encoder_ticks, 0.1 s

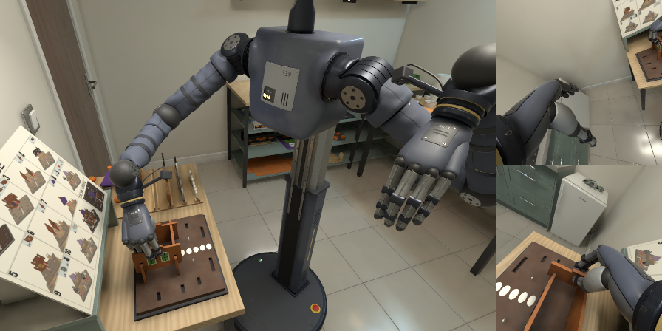R joints 48 23 -63 75 77 -56 -26, 543 -18 128, -16 9 -98, 44 90 1, 2, tips 15 39 125, 24 56 125, 7 57 125, -10 43 56, -22 42 51. L joints -22 57 73 139 86 -109 18, 288 426 448, 0 0 -100, -100 0 0, 96, tips 15 12 123, 21 -106 124, 4 -106 125, -13 -107 122, -28 -104 102. Torso joints 898. Base. Camera 720 514 731, -58 -61 -54, -73 68 3
2592,2309,1336,2897,2922,1416,1751,2,15,39,125,24,56,125,7,57,125,-10,43,56,-22,42,51,1799,2691,2877,3631,3027,812,2248,96,15,12,123,21,-106,124,4,-106,125,-13,-107,122,-28,-104,102,898,0,0,2048

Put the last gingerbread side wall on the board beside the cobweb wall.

2588,2305,1336,2888,2922,1421,1743,0,16,53,120,23,49,123,6,50,122,-10,42,56,-22,42,51,1799,2691,2877,3631,3027,812,2248,96,15,12,123,21,-106,124,4,-106,125,-13,-107,122,-28,-104,102,898,0,0,2048
